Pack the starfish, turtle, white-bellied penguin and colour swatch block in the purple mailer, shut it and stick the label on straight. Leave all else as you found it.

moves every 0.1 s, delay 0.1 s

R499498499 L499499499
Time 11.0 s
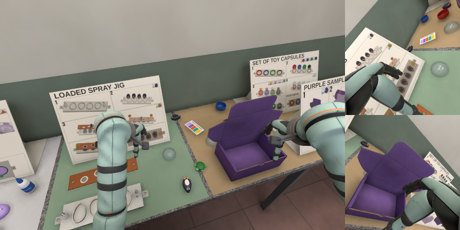C542 R572599326500600500515500599081t513490603i518589604m503590605e605602260 L471617342500600500485500401080t513510603i518411604m503410605e460622267

Rm500499500
Ri498500500m500484499
Ri496500500m500463488
Ri496500500m501452468
Ri497500500m502462463
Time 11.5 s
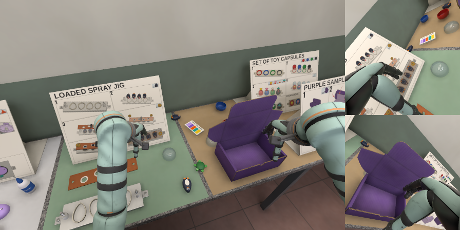C542 R572599326500600500515500599074t513490603i515589604m503564600e605602260 L470617342500600500485500401080t513510603i518411604m503410605e459622267

Rm502482471
hold
Rm500498494
Rm500500496
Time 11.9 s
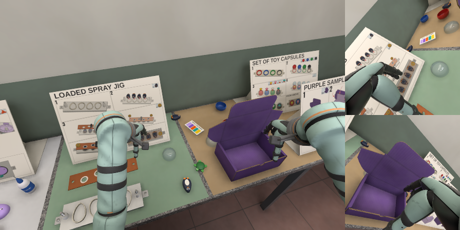C542 R572599326500600500515500599061t513490603i513589604m505537566e605602260 L470617342500600500485500401080t513510603i518411604m503410605e459622267

Lm500501500
Li498500500m500516499
Li497500500m500537488
Li496500500m501548468
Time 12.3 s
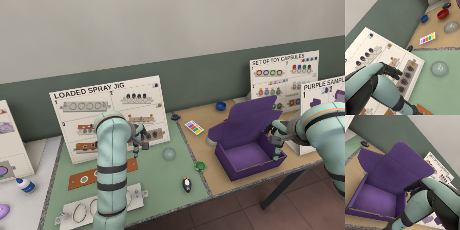C542 R572599326500600500515500599061t513489603i513589604m505537563e605602260 L470617342500600500485500401080t513510603i517411604m503419605e459622267

Li497500500m502538463
Li498500500m502518471
hold
Lm500502494
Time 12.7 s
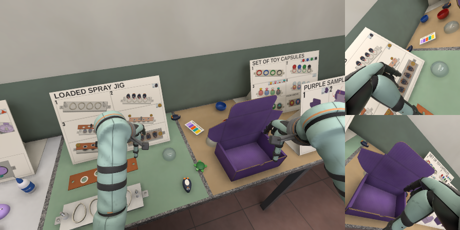C542 R572599326500600500515500599061t513489603i513589604m505537563e605602260 L470617342500600500485500401061t513510603i513411604m505463568e459622267

Li500501500m500500496
R493502499500497500500t500506501i499495501 L504500497500505500500t500494501i500506501e495501500
R483509500500492500500t500509500i499490498 L512502493500512500500t500491499i499510497e487503499
R477513501501489500500t500512495i500488494 L516503491501516499500t500489495i499514490e481504500
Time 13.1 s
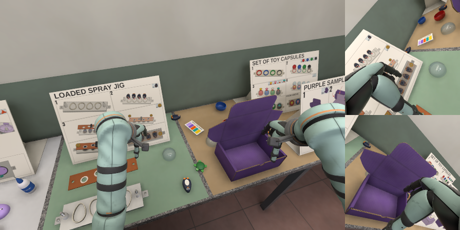C542 R570600327500600500512500599057t513492604i513586605m505537563e604603260 L472618341500600500479500402056t513508604i513415605m505463563e459623267

R476513501501488500500t500513489i500487488 L517504490500517499500t500487489i500514487e478504501
R476513501500488500500t500512487i500490488 L518504490500517499500t500488489i500508491e478502503
R476513500500488500500t500508497i500496499m500500499 L518503490500517499500t500489498i501507500m500500499e477500505
R476513500501488500500t500513498i501488497m500500497 L518504490500518499500t500499497i500500498e477499506
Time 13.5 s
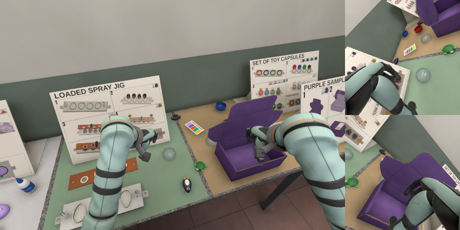C542 R560607327500600500493500600033t513508594i513569593m505537563e598608259 L481620337500600501455501411032t513492594i513431593m505463563e450624267

R477513501501488500500t500501497i500499498m500499500 L518504490500518499500t500497498i500501499e477498507
R477513501500488501500t500506498i501492496m500500499 L518504490500517499500t500489496i501510495m500500498e478496509
R477513500500489501500t500494497i500505498m500500501 L518504490500517499500t500502498i500499498m500500501e479495511
R477513500501489500500t500497498m500500501 L518504491500518499500t500497498i500502499m500500501e481494512
